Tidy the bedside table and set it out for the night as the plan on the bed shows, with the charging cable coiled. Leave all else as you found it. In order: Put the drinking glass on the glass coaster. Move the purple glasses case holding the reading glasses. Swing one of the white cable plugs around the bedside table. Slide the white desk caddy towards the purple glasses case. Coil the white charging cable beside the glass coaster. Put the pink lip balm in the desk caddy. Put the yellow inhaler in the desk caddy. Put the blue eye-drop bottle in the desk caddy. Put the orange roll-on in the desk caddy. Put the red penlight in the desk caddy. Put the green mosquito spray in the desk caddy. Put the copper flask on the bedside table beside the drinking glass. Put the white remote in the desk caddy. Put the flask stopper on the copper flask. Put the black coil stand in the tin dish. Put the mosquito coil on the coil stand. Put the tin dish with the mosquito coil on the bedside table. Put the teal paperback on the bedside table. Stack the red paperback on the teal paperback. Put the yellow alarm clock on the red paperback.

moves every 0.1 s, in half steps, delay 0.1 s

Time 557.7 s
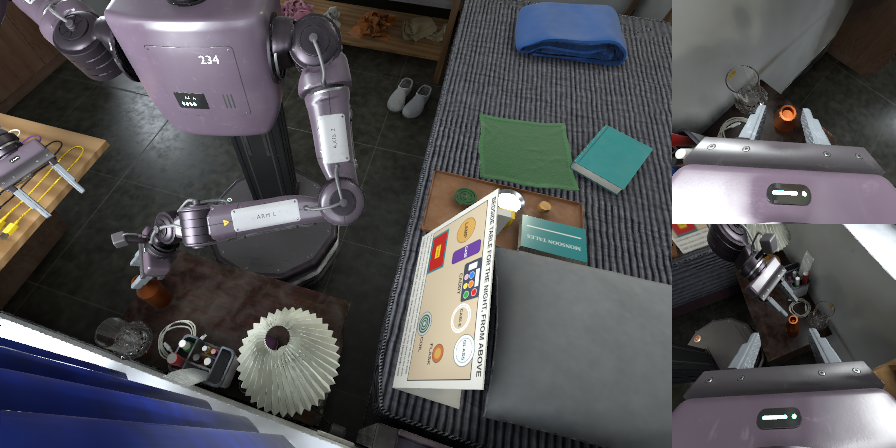C559 R351658356557571458441500419070e318589461 L376697331432570478468498595051e502650354

L632464484512462489500
L634474486512464489500
L637478487512464491500
L637482487512464491500
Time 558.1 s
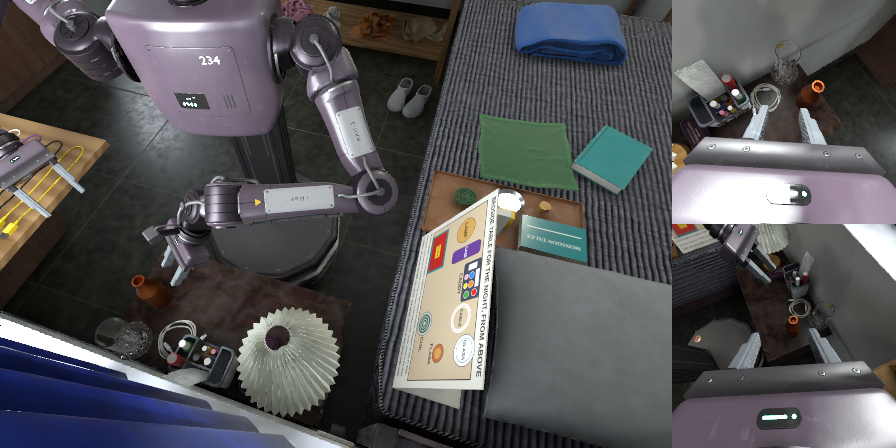C559 R351658356557571458441500419070e318590461 L407686327447578466440494580044e518647357

L639484489512464491500
L637486489513466493500e579440528
L638488491513466493500e586418530
L640488492513464493500e579426545
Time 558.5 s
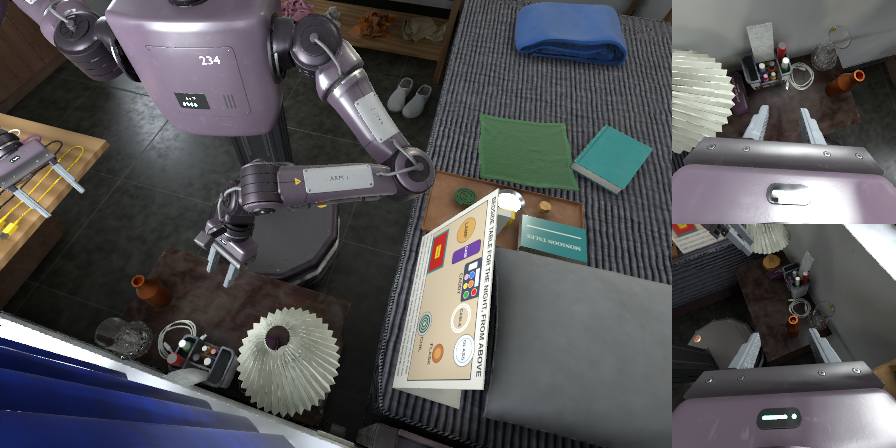C559 R351658356557571458441500419070e318590461 L436683324462584461421492560044e535637363

L639488497515464494500e570444559
L638488499514466497500e566452575
L637488504514466497500e558446578
L636488510514466497500e549444583
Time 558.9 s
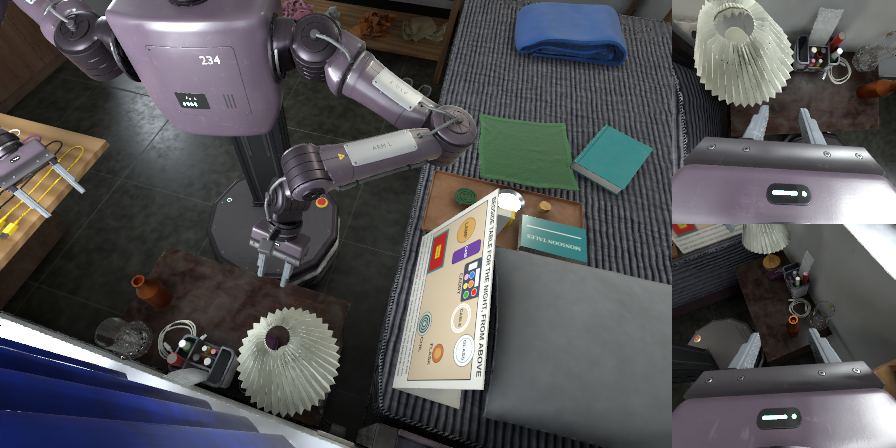C559 R351658356557571458441500419070e318590461 L467680322476589461407491536044e552623376

L636486516514466497500
L632484527514466499500
L630482536514466499500
L625480548512466499500
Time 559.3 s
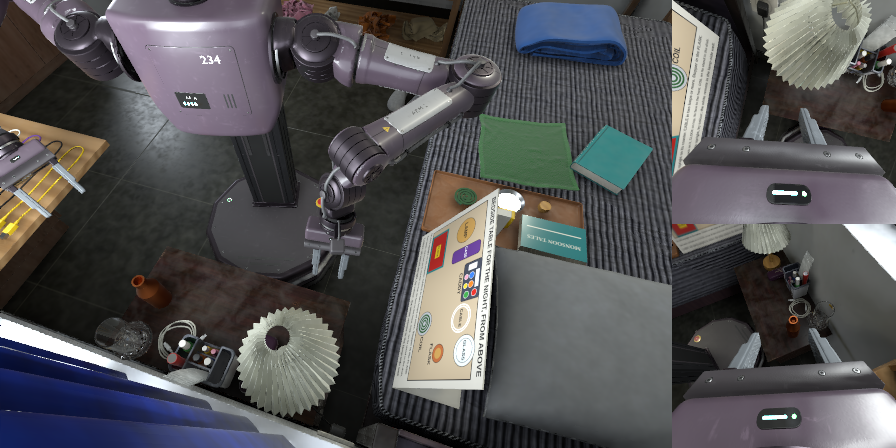C559 R351658356557571458441500419070e318590461 L497677326487593466401490509044e562610396

L621478557512466499500
L615478567513468501500
L610478572513468501500
L608476579513468501500
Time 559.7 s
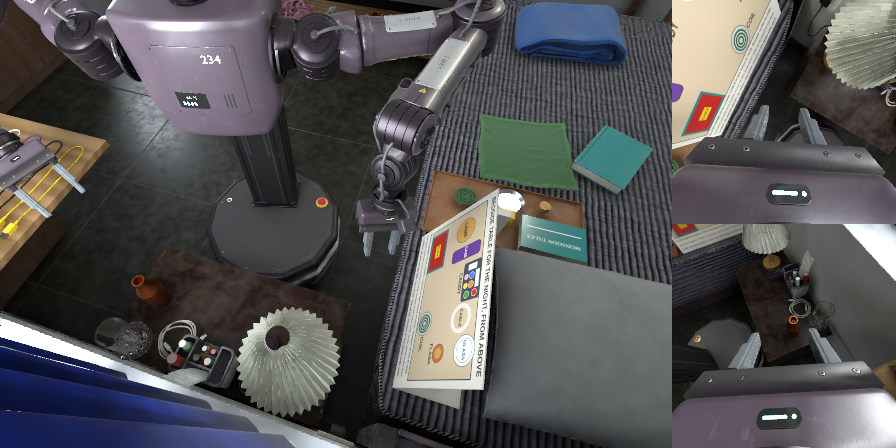C559 R351658356557571458441500419070e318590460 L524673337495596473402490483044e563595420

L604476582513468503500
L604478582513468503500e465466575
L602478582513468503500e466474562
L601480584512468505500e466474547
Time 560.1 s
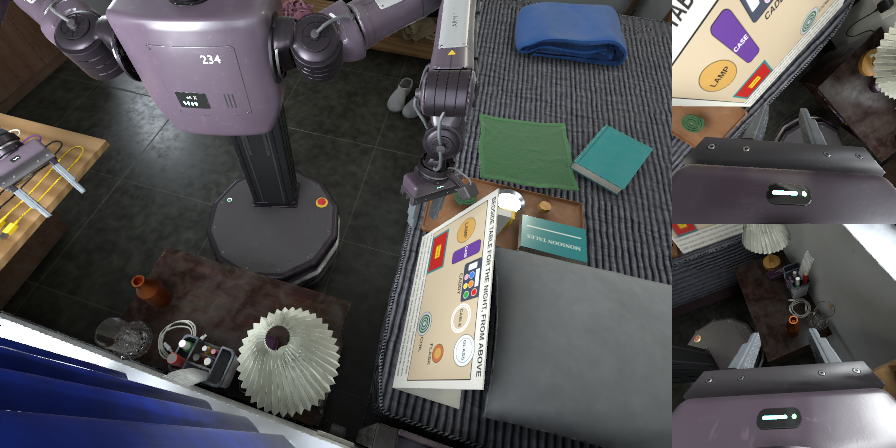C559 R351658356557571458441500419070e318590460 L548667355499598481410491458044e555584439

L603482584512466505500e469470534
L606486579512466505500e474456511
L609492574514466505500
L616502560514462505500
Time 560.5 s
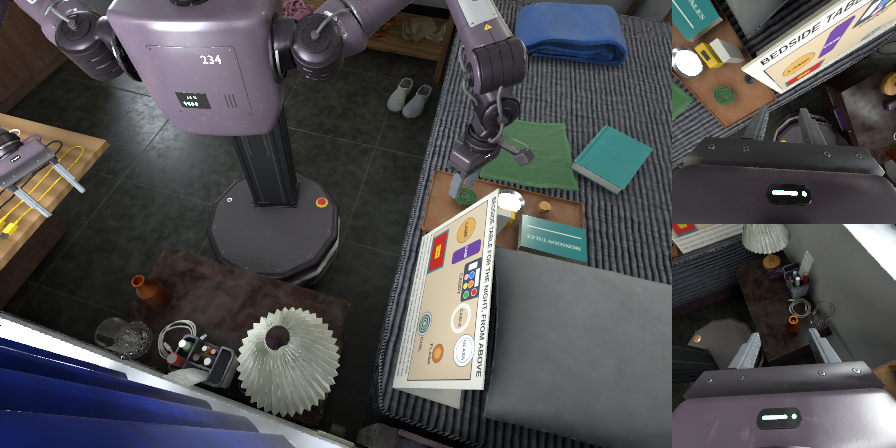C559 R351658356557571458441500419070e318590460 L571664373498599490424492436044e548576447

L617516541514460507500e529496441
L611540508513458509500e545504405
L596564481513458509500e553534388
L565580470513462509500
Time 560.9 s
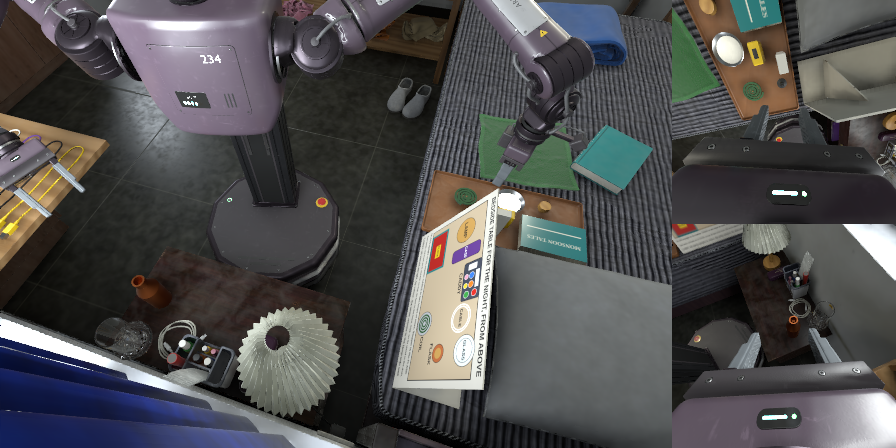C559 R351657356557571458441500419070e318590460 L597667381494600499447495415044e554574434

L532584472510468508500
L510564483505480503500
L498538492502490501500
L495518497500494500500
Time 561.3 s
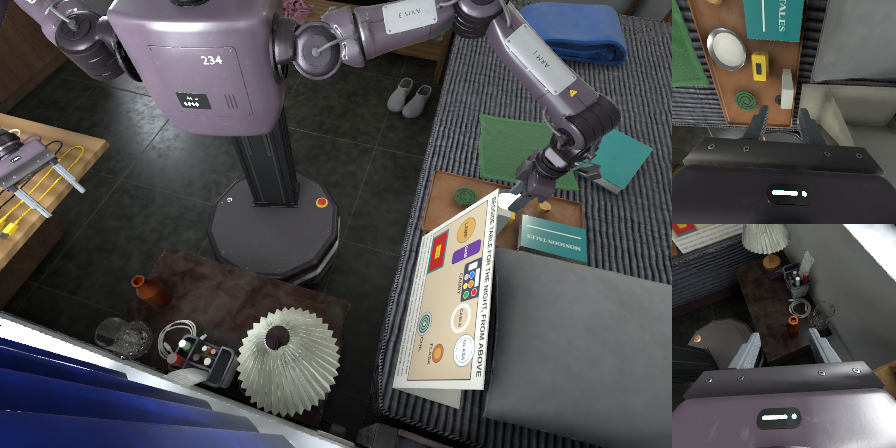C559 R351658356557571458441500419070e318590460 L606683376487599504468499405044e561587418

L495508497
L498502499
hold
hold
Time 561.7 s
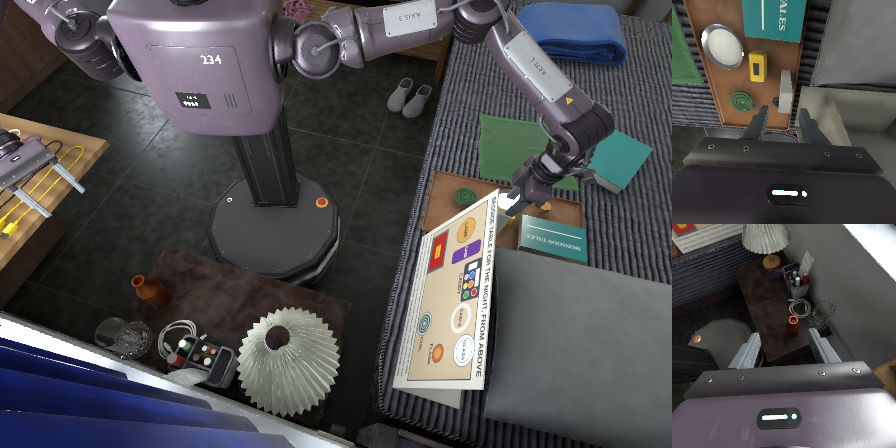C559 R351658356557571458441500419070e318590460 L606687375487599504471500404044e562589417

hold
hold
hold
L496498501
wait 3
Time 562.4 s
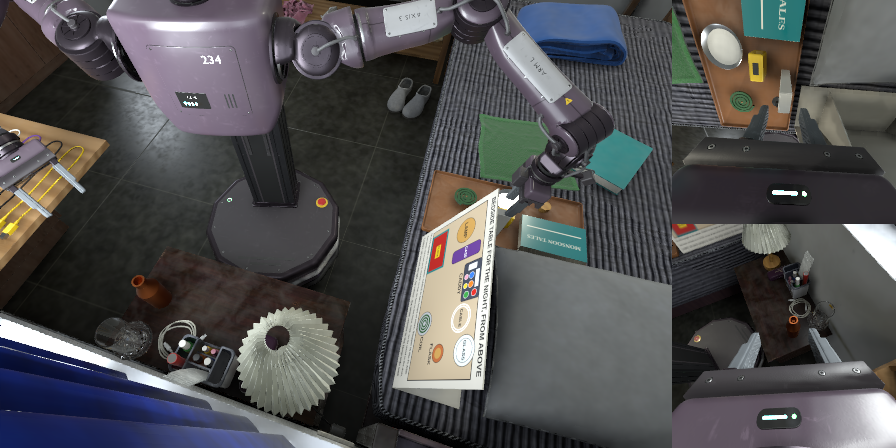C559 R351658356557571458441500419070e318590460 L606687375487599504471500404044e562589417

L500508500500498500500
L500520500
L500534500500498500500
L500542500
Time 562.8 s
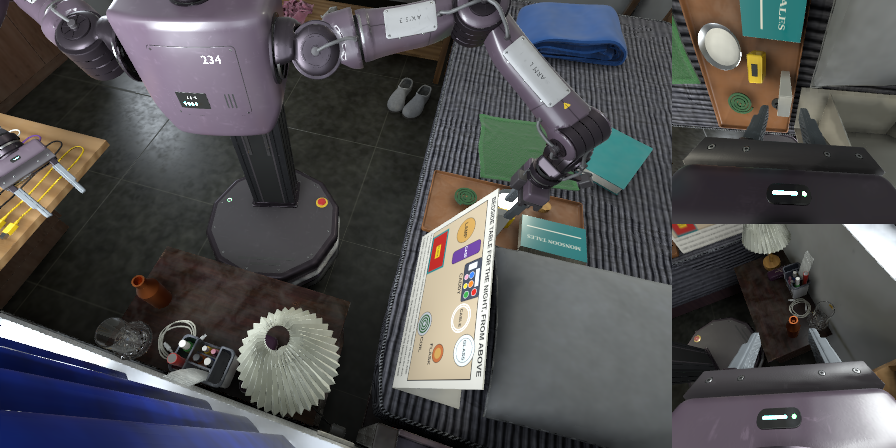C559 R351658356557571458441500419070e318590460 L606690375487599504472500404044e562590416

L498538500
L498526500
L500512502
hold
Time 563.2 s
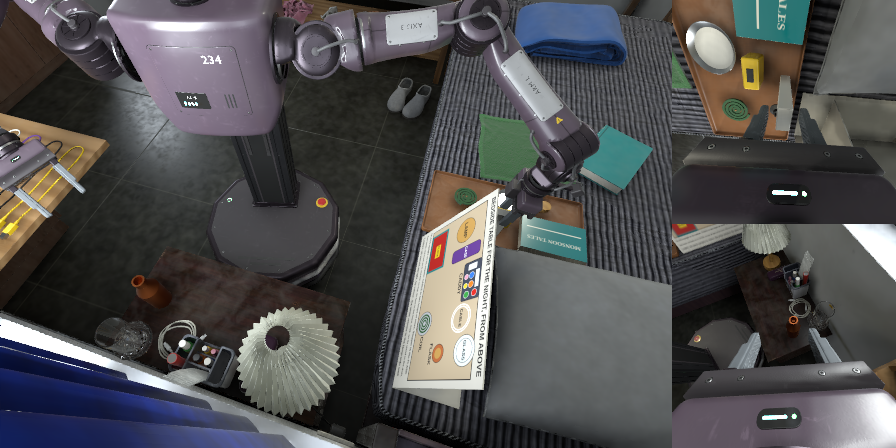C559 R351658356557571458441500419070e318590460 L606698375486599504473500404044e563594414

hold
L499496502500500500467
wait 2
L498498500
hold
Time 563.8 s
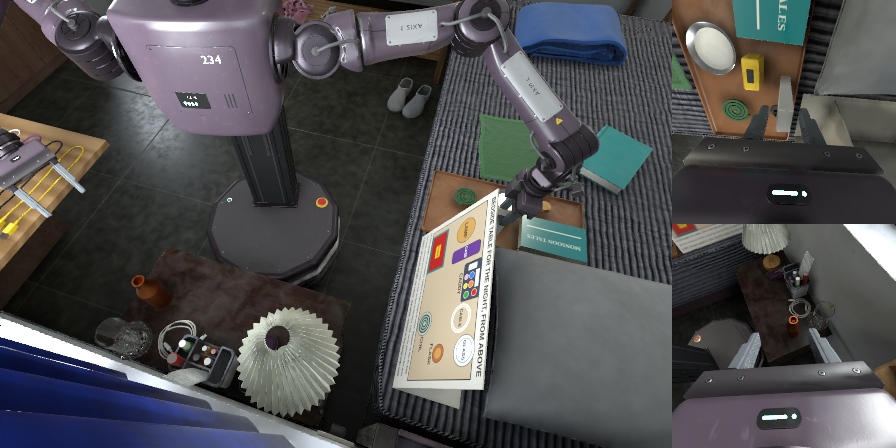C559 R351658356557571458441500419070e318590460 L606698375486599504473500404038e563594414

hold
L498496500
L499488502
L499476502
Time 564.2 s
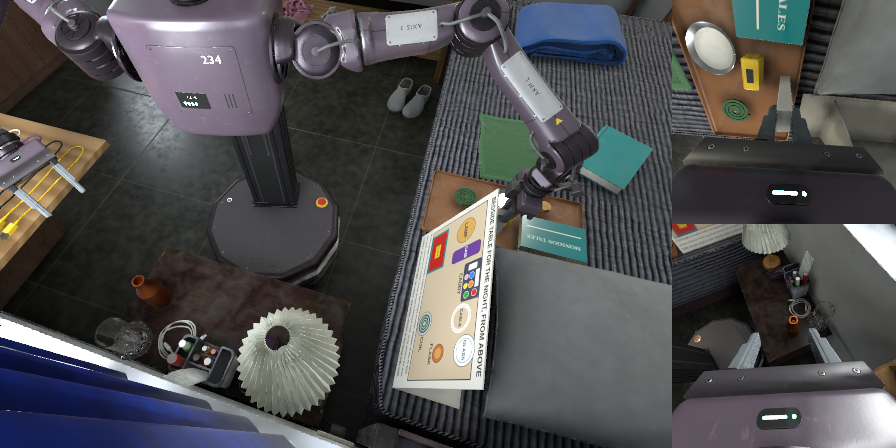C559 R351658356557571458441500419070e318590460 L606698375486599504473500404020e563594414

L498460500
L499450502
L499456502
L498470500
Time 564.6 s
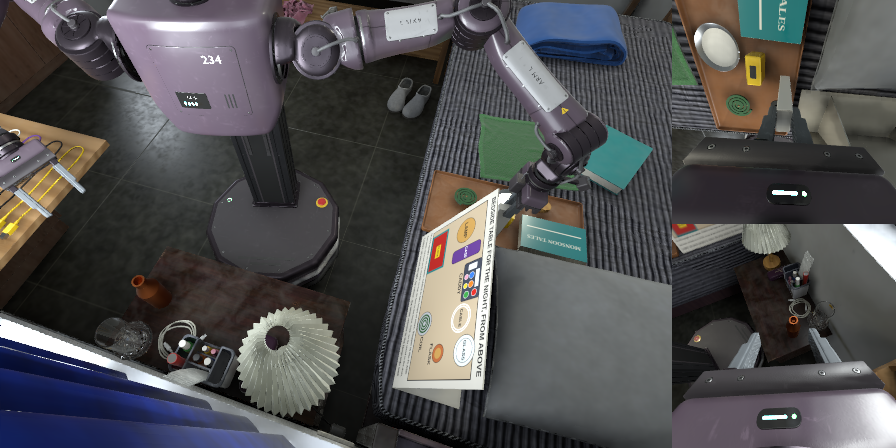C559 R351658356557571458441500419070e318590460 L606690375487599504473500404020e562590416

L498484500
hold
hold
L496484507500492502500
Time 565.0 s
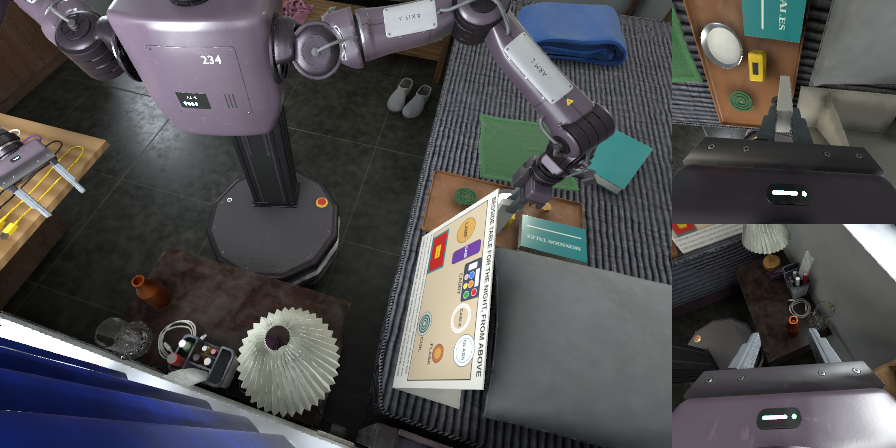C559 R351658356557571458441500419070e318590460 L606687375486599504473500404020e562589416

L487466515499484504500
L468448528496472509500
L443442543494462518500e474448564
L410450551496458526500
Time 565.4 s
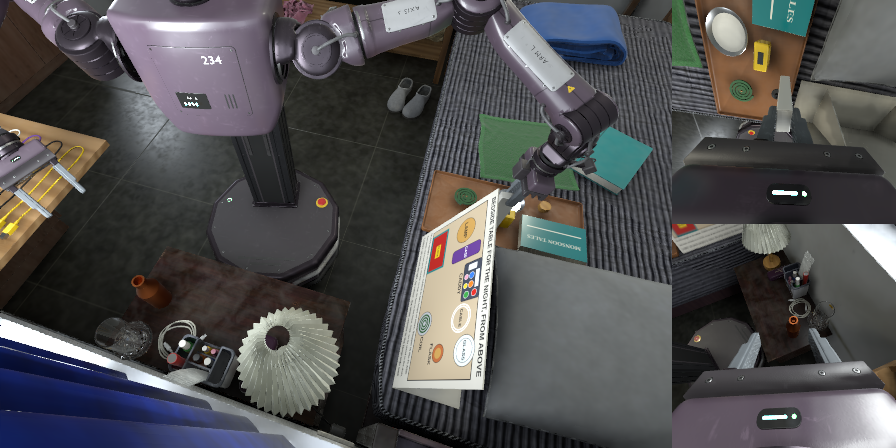C559 R351658356557571458441500419070e318590460 L603680378482598501485498401020e560584422

L385466551497456532500
L370482532499458531500
L363494511503464528500
L363504486506468523500
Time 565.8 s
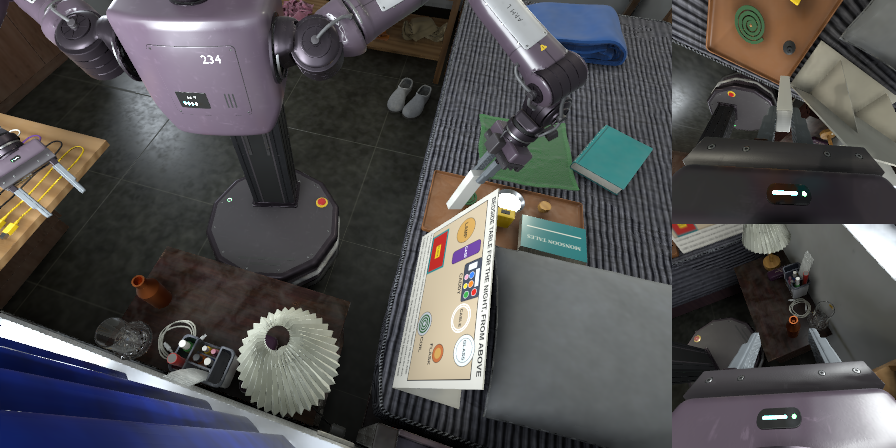C559 R351658356557571458441500419070e318590460 L580673387464593490518496402020e552578441

L368510464509472518500
L376514446508476517500
L382518432508478515500e514550505
L390518422507482513500
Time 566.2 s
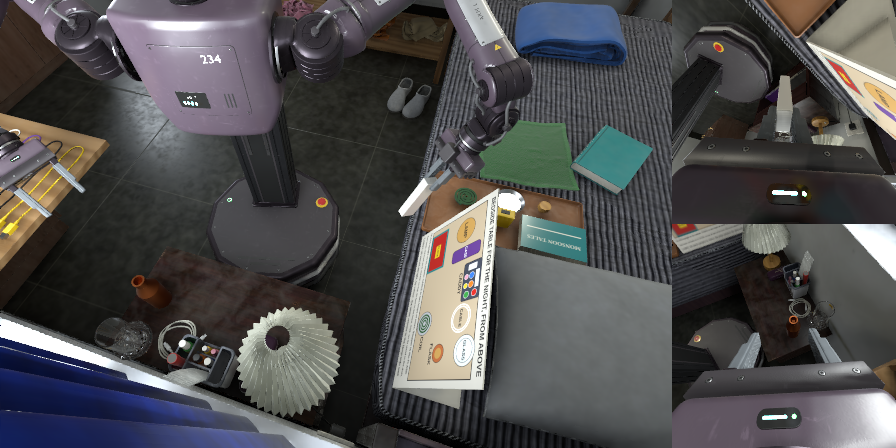C559 R351658356557571458441500419070e318590460 L551675381454588486539506408020e549584451

L395518417505484511500
L399518414504484509500
L400514411504486509500
L400512411504490507500
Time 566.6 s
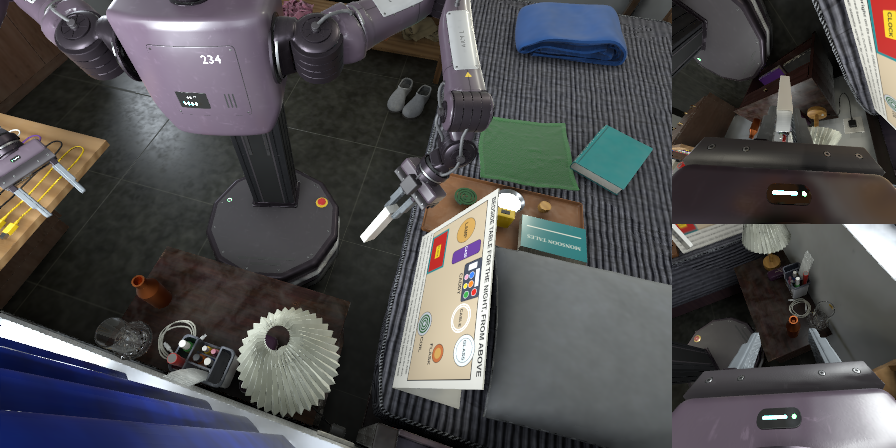C559 R351658356557571458441500419070e318590460 L530679365449585484549513414020e556594444

L399510414504492507500
L394504419504492507500
L389498424503494505500
L383492436503498505500
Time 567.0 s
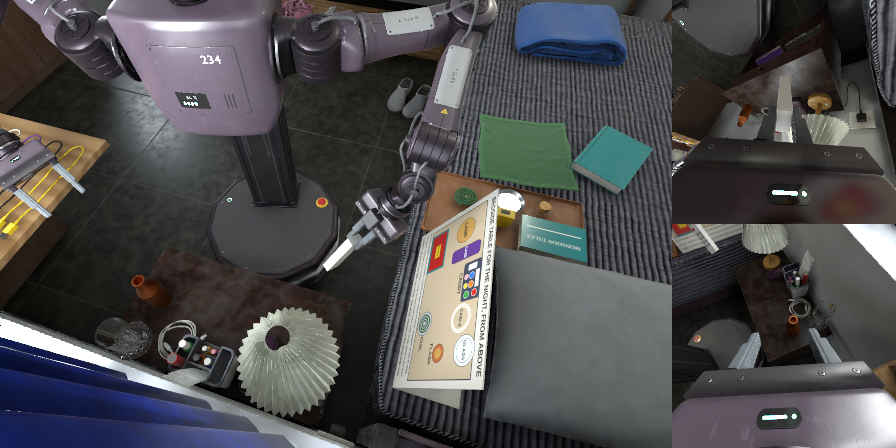C559 R351658356557571458441500419070e318590460 L504682344446582484555521419020e563601424

L378488446503500505500
L376482454503500503500
L375476461502502501500e477520382
L374474465502504501500e463514373
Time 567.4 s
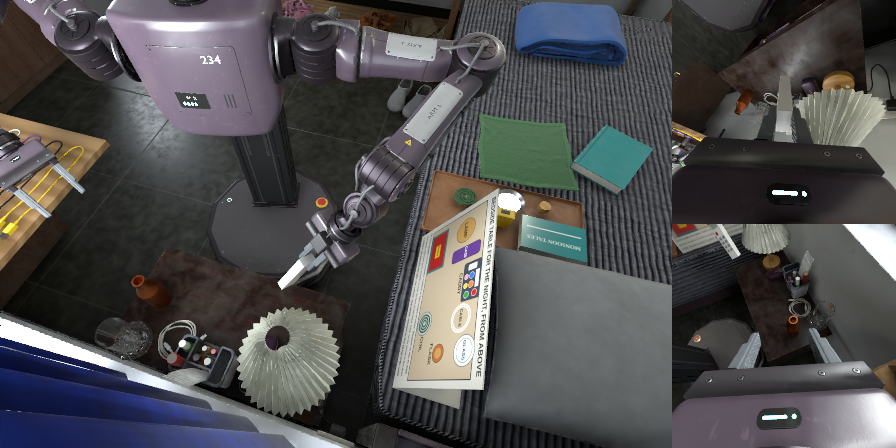C559 R351658356557571458441500419070e318590460 L477680331443581486556525421020e562607398

L375474467504504499500e448508371
L378474464505504497500e432506373
L382476457507502494500e411502372
L389486441508498490500e391494376
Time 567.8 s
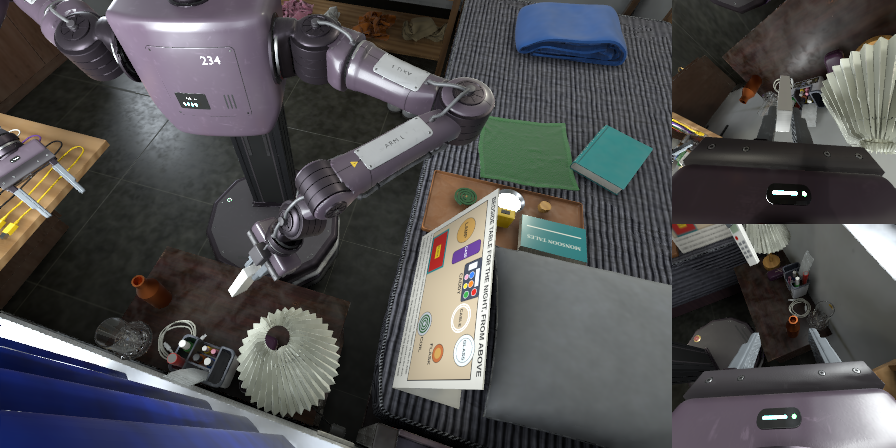C559 R351658356557571458441500419070e318590461 L450674323444582491554527420020e551610370

L404496427509492485500e380476389
L430508416511478477500e375466409
L461518415510462467500
L487524421507452463500
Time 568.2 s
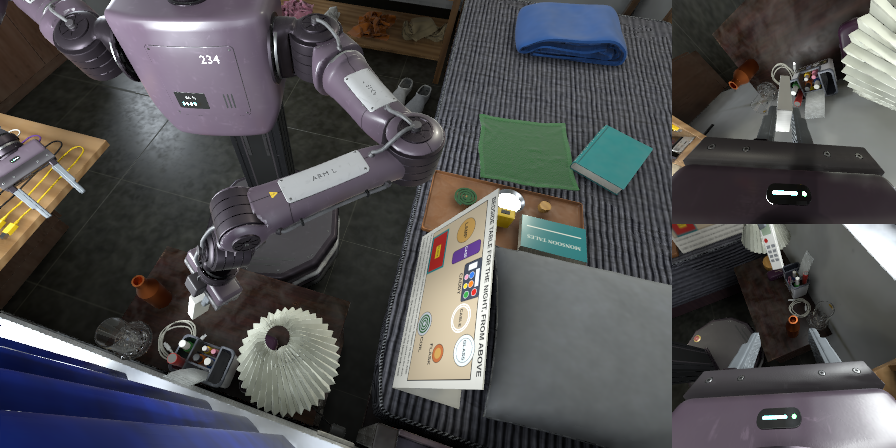C559 R351658356557571458441500419070e318589461 L428674307456589494563526427020e525605346

L503532429506450464500e384480465
L515546437505452468500e393486477
L520552446502458475500e408488487
L520542462500472484500
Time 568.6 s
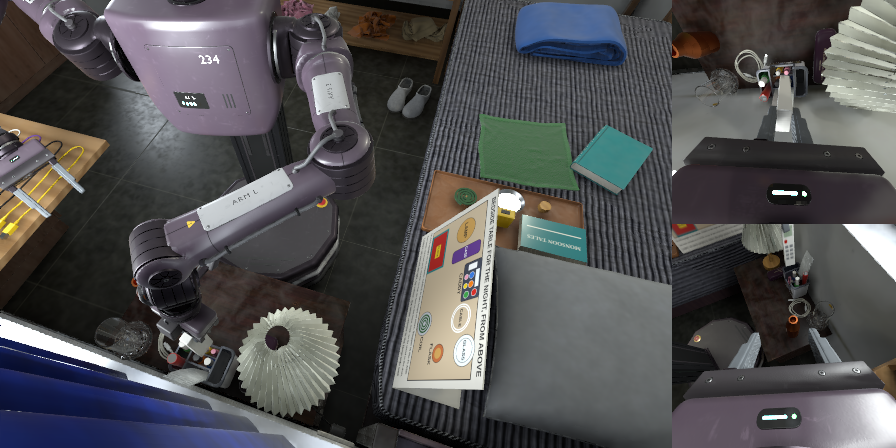C559 R351658356557571458441500419070e318589461 L427682291485598488590509456020e499601338

L515528478500484490500
L510518491499492496500
L506508499
L504502499
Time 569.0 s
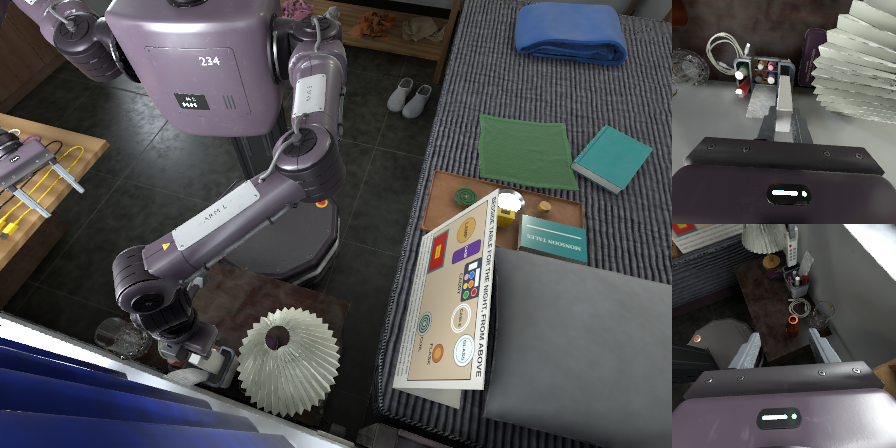C559 R351658356557571458441500419070e318590461 L429689285496599487595500470020e489602337

L502500501500500500500
hold
hold
hold
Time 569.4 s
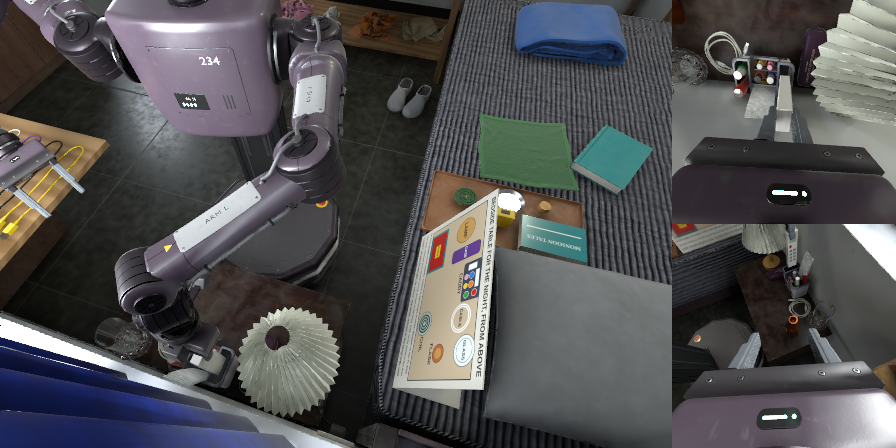C559 R351658356557571458441500419070e318590461 L429690285496599487596500470020e489602337

hold
hold
L504498501
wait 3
L502508508
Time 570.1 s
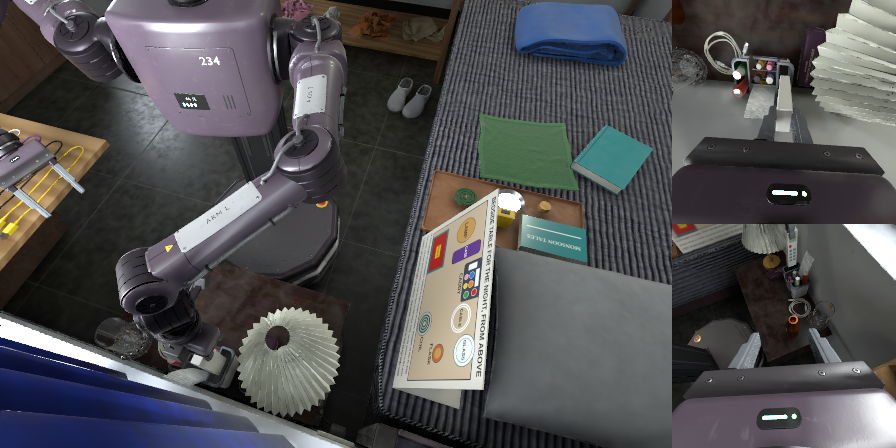C559 R351658356557571458441500419070e318590461 L430690285496599487596500470020e490602337

L503518512
L504524507
L503528503
L500536502
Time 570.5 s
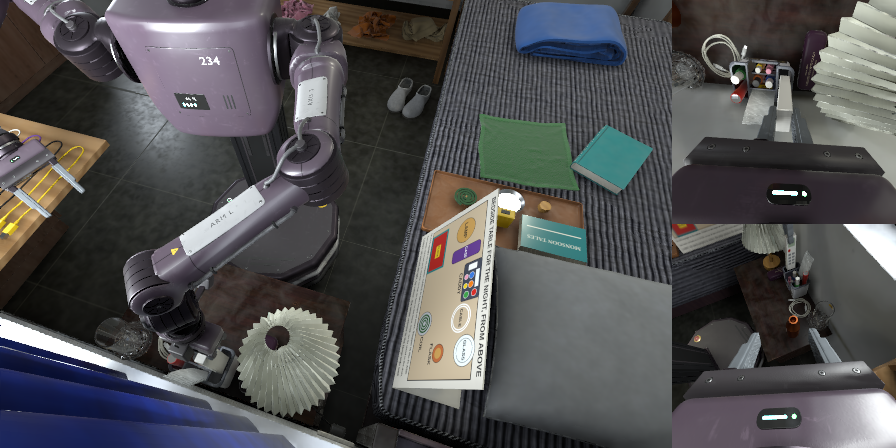C559 R351658356557571458441500419070e318590461 L430693286496599487596500470020e490604337

L500546502
L502562501
L502568501e480534501
L502556501
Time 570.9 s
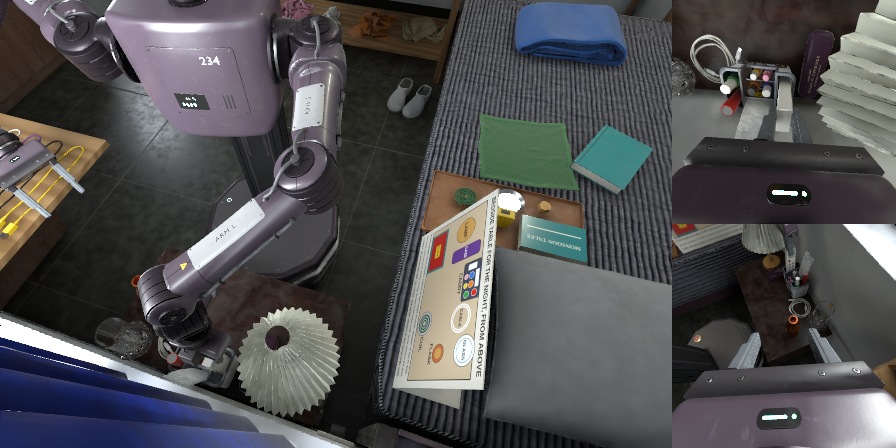C559 R351658356557571458441500419070e318590461 L430707286496599487596500471020e488610337

L502536501498500500514
L500518502500500500512
hold
hold
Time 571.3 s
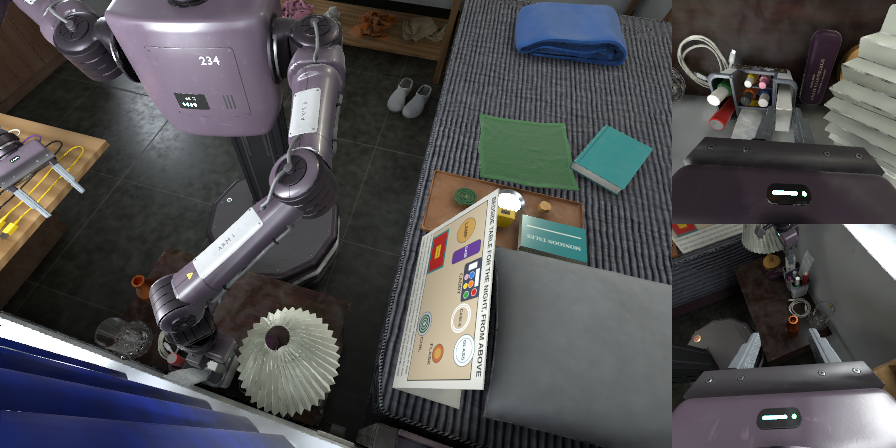C559 R351658356557571458441500419070e318590461 L430714286496599487596500470024e486615337

hold
L502498501
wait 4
L500482502
L501462504
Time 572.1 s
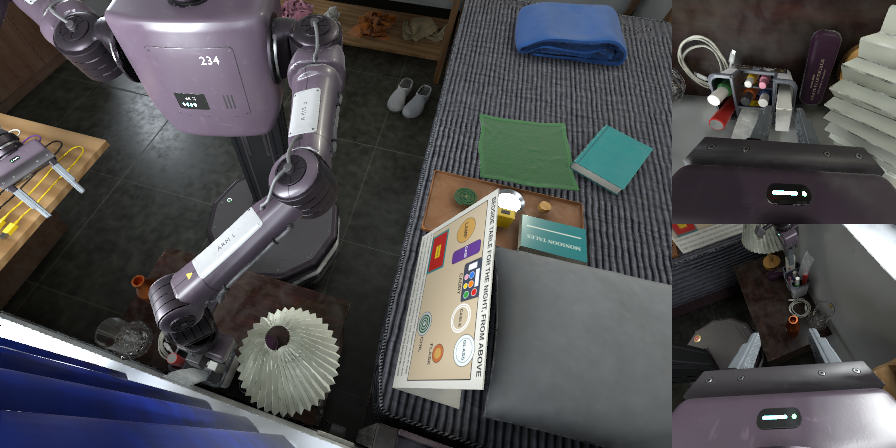C559 R351658356557571458441500419070e318590461 L430714286496599487596500470032e486615337

L498438517500506502500
L494424536505514505500
L489428575512524516500e562462501
L486446612519530526522e586478508
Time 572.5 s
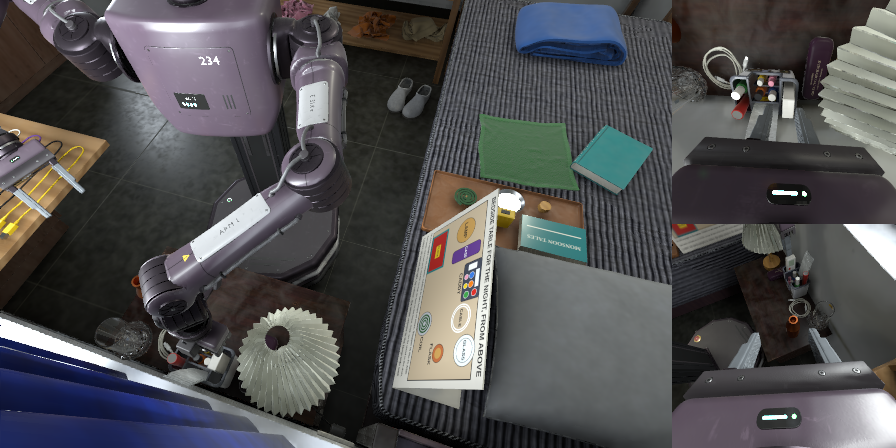C559 R351658356557571458441500419070e318590461 L428699292491599490593504463032e492608337

L497472630523528534500
L512496635519522536500
L541514624510512531500
L566524609502506524500e626526568
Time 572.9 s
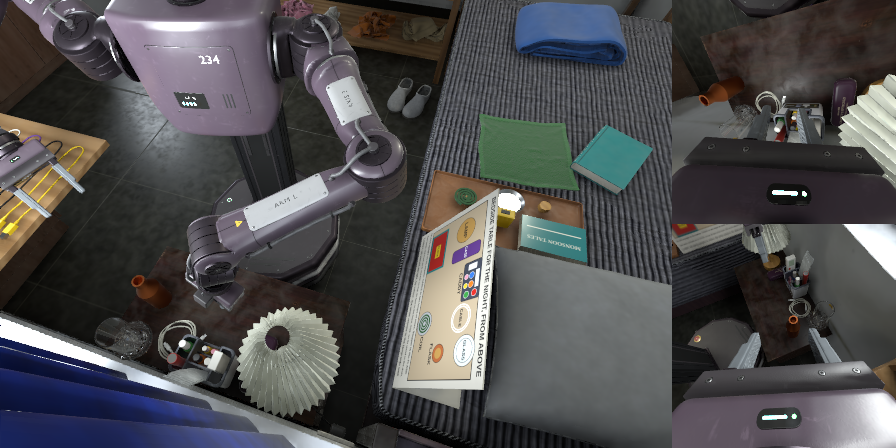C559 R351658356557571458441500419070e318589461 L430695320468594507580531449044e515609342

L584532593496502517500e619520582
L596538580491498513500e613518598
L603542567490496509500
L609544560489494505500
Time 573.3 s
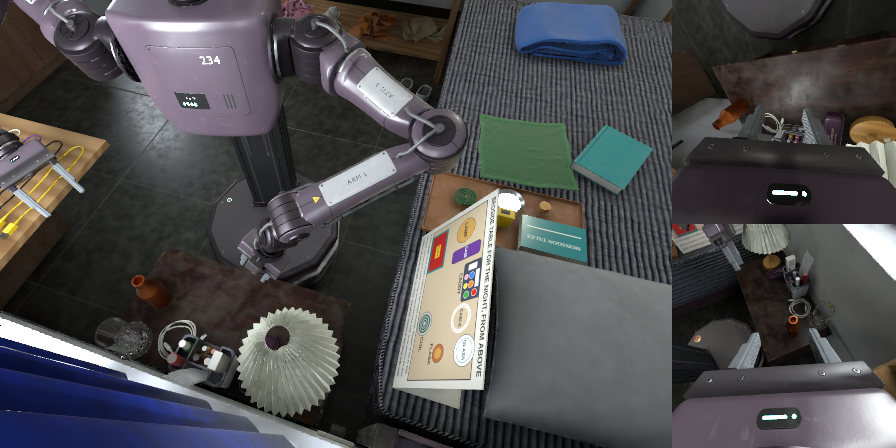C559 R351658356557571458441500419070e318590461 L446701337458590503576538448054e542614359

L614544554486494501500
L616544552485494498500
L617540550486494495500
L617536550486494493500
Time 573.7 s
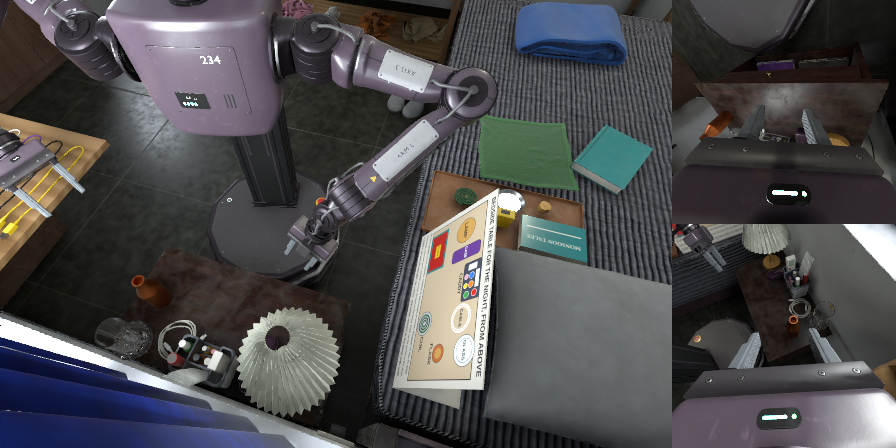C559 R351658356557571458441500419070e318590461 L474712350457590491579532447054e559613387

L618532552485496491500
L621526555487496489500
L620518559489498488500e498458608
L617512564488500486500e486458604
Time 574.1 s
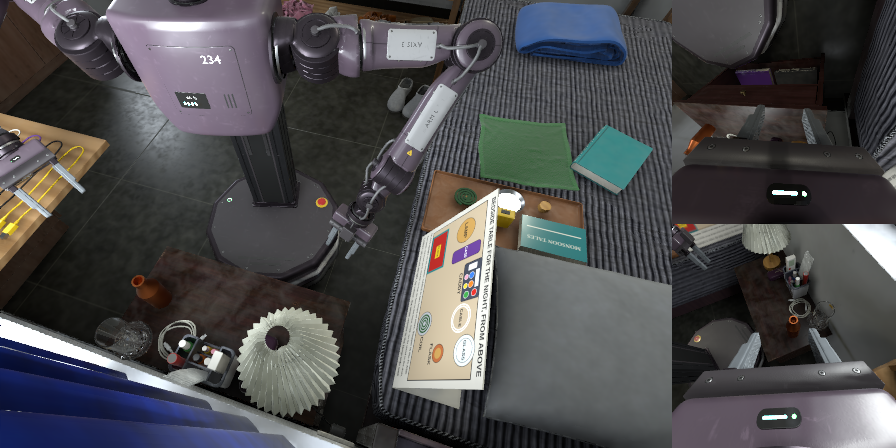C559 R351658356557571458441500419070e318590460 L498718360463591481582523447054e564605413

L614502569488502484500
L611494574491506482500
L609486576493508479500
L607480577493510479500e460442572
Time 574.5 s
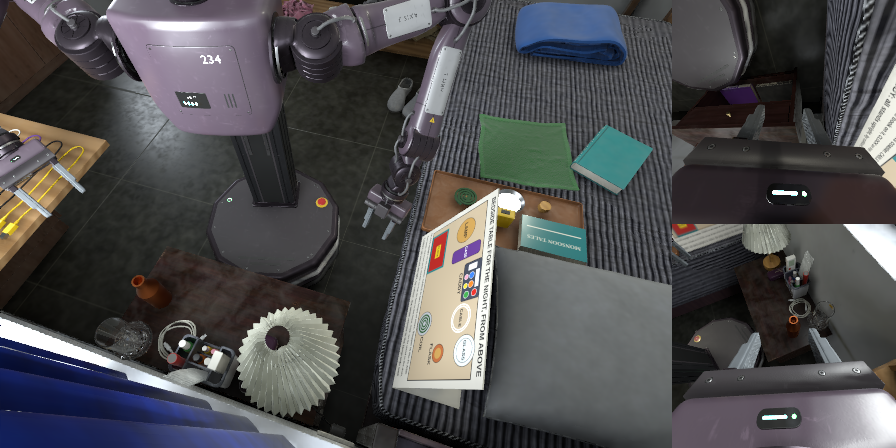C559 R351658356557571458441500419070e318590460 L527718377474593474582507444054e559594435

L607476577493514479500e457446562
L609474574494516477500
L615472565498520476500
L621472555500524473500
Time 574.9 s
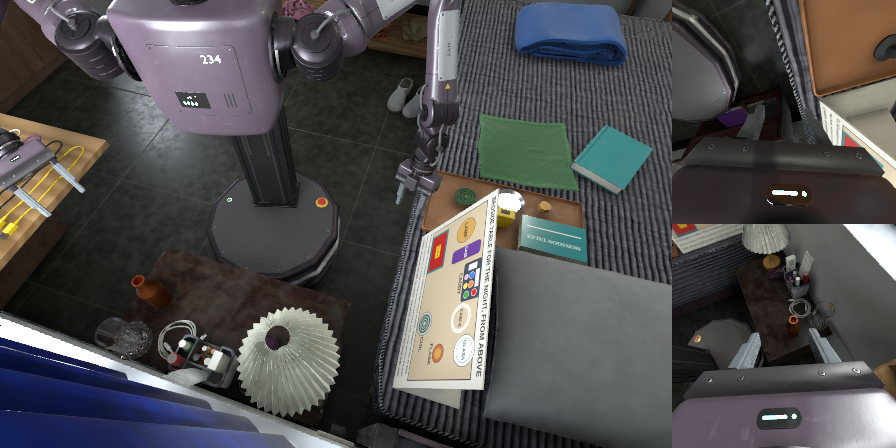C559 R351658356557571458441500419070e318590460 L551713393487595471575490435054e551582448

L625474541499528471500
L630476526501532471500e502488489
L633480515505534470500e512498481
L636482508507536469500e518502471
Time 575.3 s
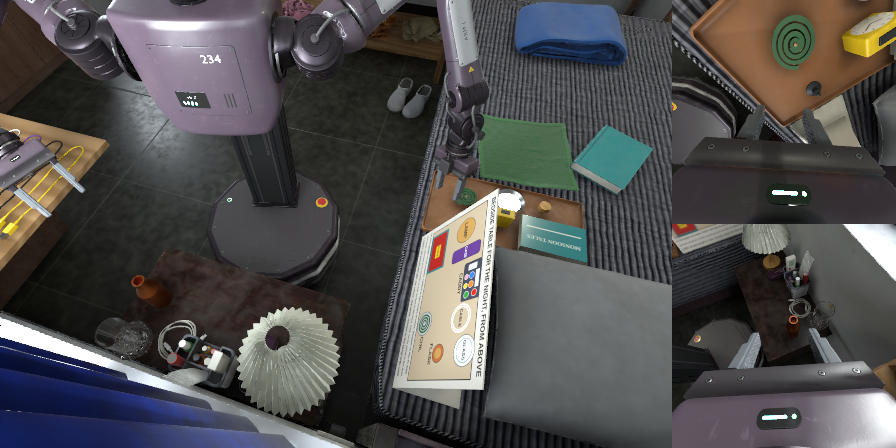C559 R351658356557571458441500419070e318590460 L580707401502596472554476420054e548576448

L636484502509538469500
L636486500510540467500
L637488497511542462500
L636492493514542457500
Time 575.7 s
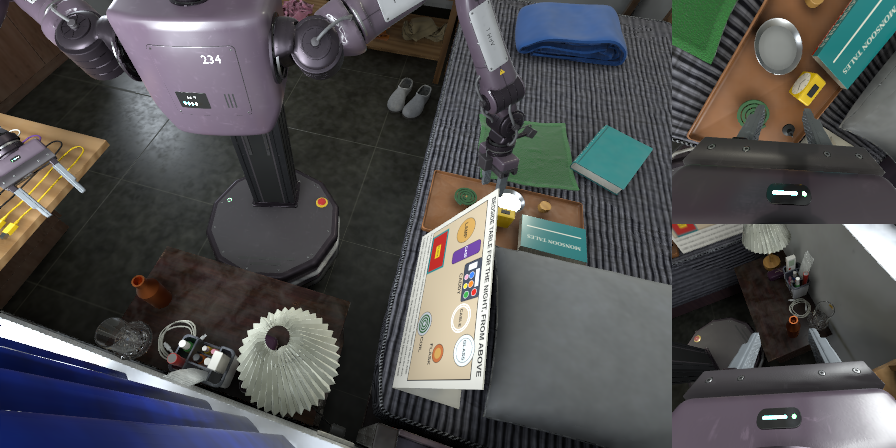C559 R351658356557571458441500419070e318590460 L610704401517596476521473406054e553578439

L638500491517542453500
L636508491521538452500
L618522496522530455500
L595532499520524462500
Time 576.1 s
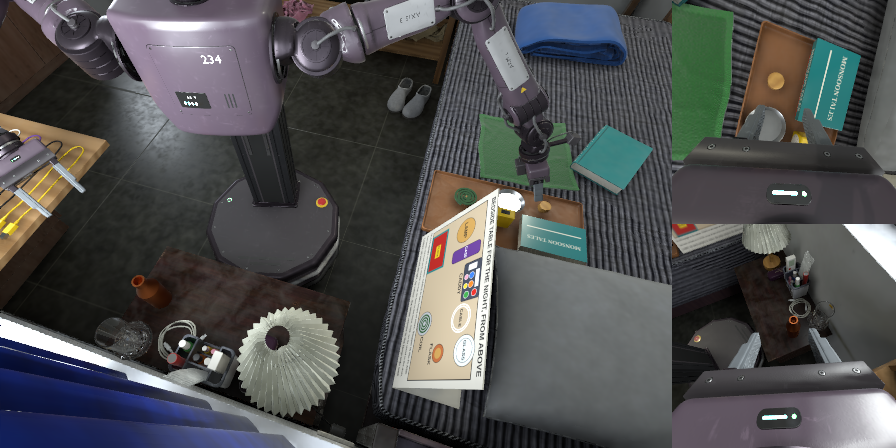C559 R351658356557571458441500419070e318590460 L641705399542588480483486402054e560587427

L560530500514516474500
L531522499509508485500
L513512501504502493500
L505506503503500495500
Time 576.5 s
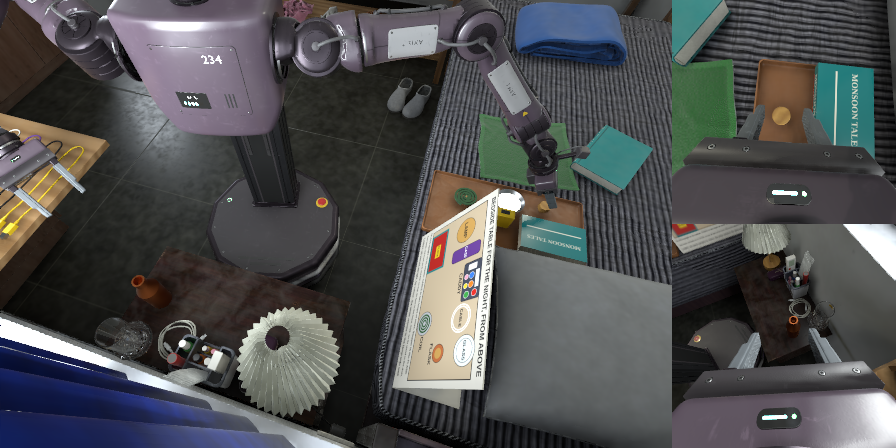C559 R351658356557571458441500419070e318590460 L653712398554583483471499404054e563598418

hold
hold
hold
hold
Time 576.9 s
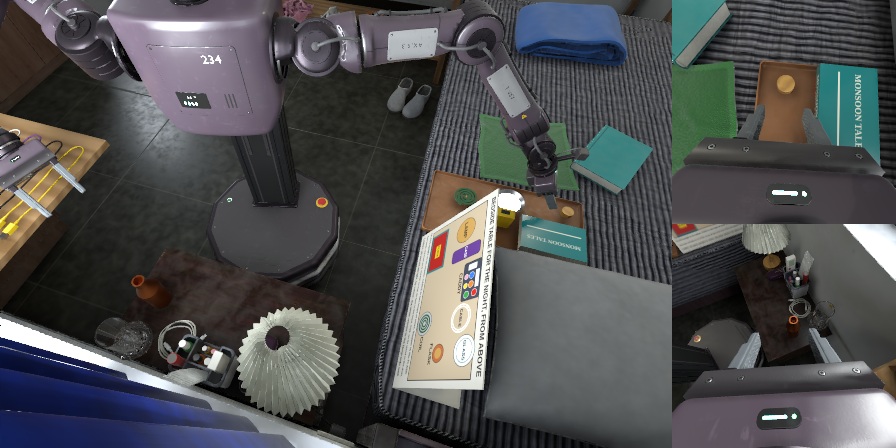C559 R351658356557571458441500419070e318590460 L653712399555582484471500404054e563600417

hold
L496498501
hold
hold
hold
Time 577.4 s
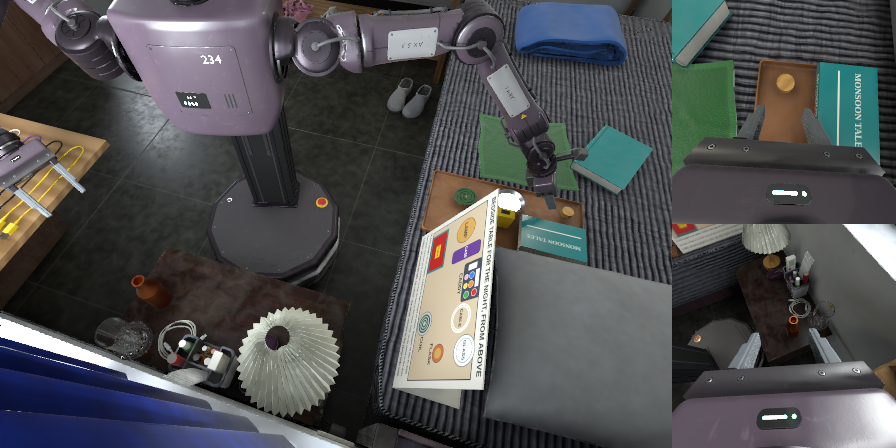C559 R351658356557571458441500419070e318590460 L653712399555582484471500404054e563599417

B501504500
B505516500
L500500500 B510528500
B513534500
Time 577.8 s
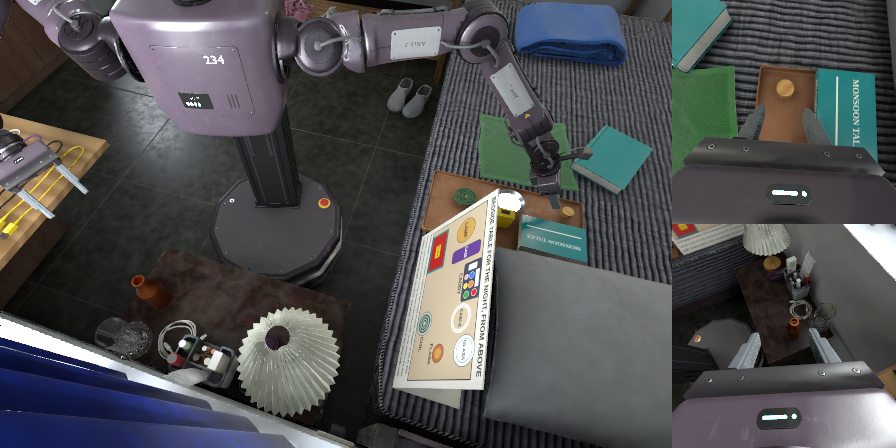C559 R354658355557570458441500419070e321590459 L656711397556581484471500404054e566600416

B511530500
B506517500
hold
hold
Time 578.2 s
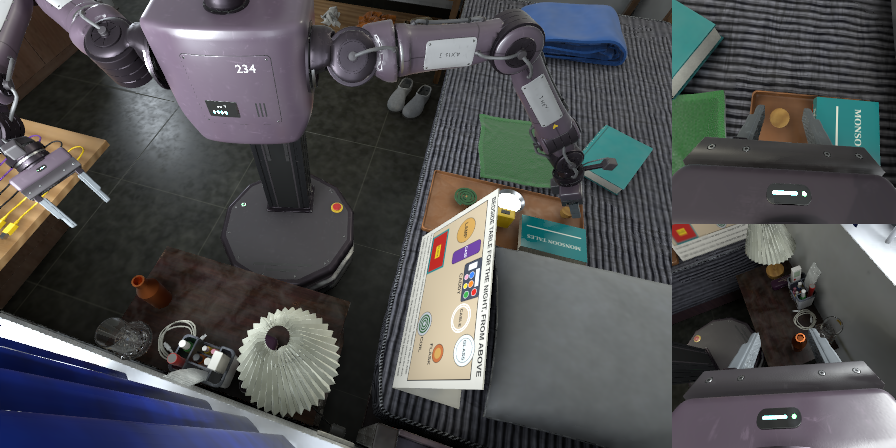C559 R367657349556571458441499419070e333590454 L668714392554582484471500404054e578599411

hold
hold
hold
hold
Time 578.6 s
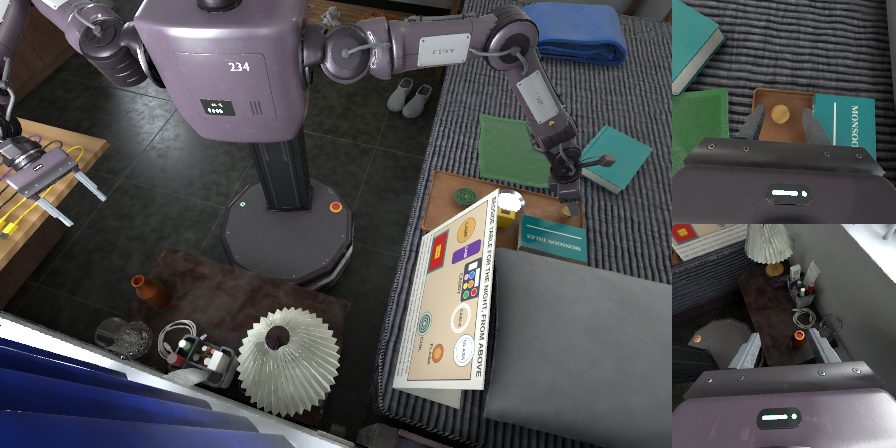C559 R365658350557571458441500419070e332590455 L667712393555582484471500404054e578599411

hold
hold
hold
L505500503
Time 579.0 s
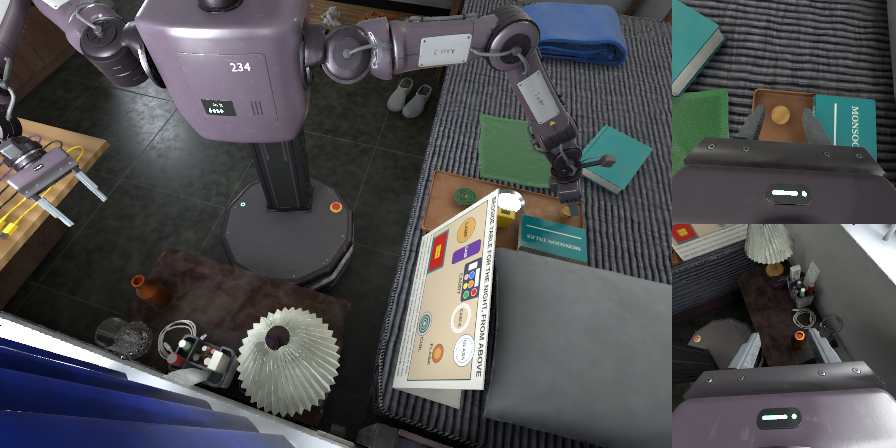C559 R365658350557571458441500419070e332590455 L667712393555582484471500404054e578599411

L509502504
L507500502500502500500
hold
hold
